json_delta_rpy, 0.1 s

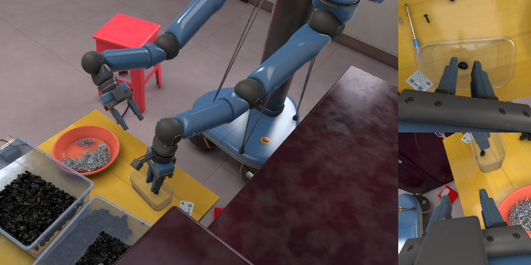R 694 -63 657, -3 77 -63, 98 -9 -16, 50. L 772 125 580, 20 -6 -98, -30 -95 0, 26. Camera 1203 610 1522, -54 -42 -73, -68 73 9

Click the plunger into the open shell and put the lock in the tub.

{"left": {"position": {"x": 0.1, "y": 0.0, "z": 10.2}, "grip": 0.53}}
